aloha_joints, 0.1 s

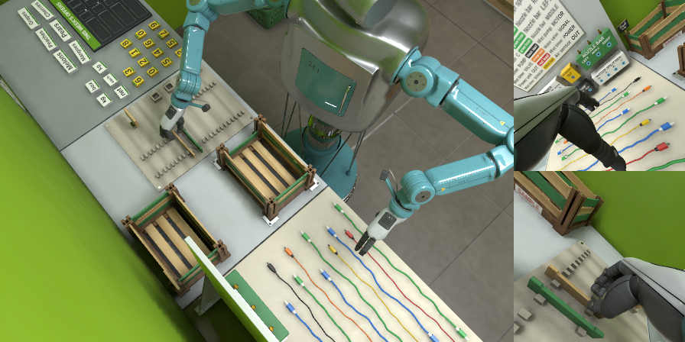R joints 31 58 -49 102 28 -56 56, 483 -350 52, 0 1 -100, 99 -17 0, 14, tips 15 32 124, 24 61 125, 7 62 125. L joints 34 92 -40 127 59 -53 47, 407 389 219, 0 0 -100, -100 0 0, 96, tips 15 12 123, 21 -106 124, 4 -106 125. Torso joints 412. Base. Camera 868 335 1476, -30 -24 -92, -64 77 0
[0.591, 1.606, -0.698, 2.215, 1.037, -0.927, 0.815, 1.00, 0.015, 0.012, 0.123, 0.021, -0.106, 0.124, 0.004, -0.106, 0.125, 0.543, 1.016, -0.858, 1.782, 0.497, -0.982, 0.984, 0.15, 0.015, 0.032, 0.124, 0.024, 0.061, 0.125, 0.007, 0.062, 0.125, 0.412, 0.000, 0.000, 0.000]

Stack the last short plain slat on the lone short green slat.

[0.591, 1.606, -0.698, 2.214, 1.037, -0.928, 0.815, 1.00, 0.015, 0.012, 0.123, 0.021, -0.106, 0.124, 0.004, -0.106, 0.125, 0.538, 1.006, -0.862, 1.772, 0.478, -0.979, 0.987, 0.15, 0.015, 0.032, 0.124, 0.024, 0.061, 0.125, 0.007, 0.062, 0.125, 0.412, 0.000, 0.000, 0.000]
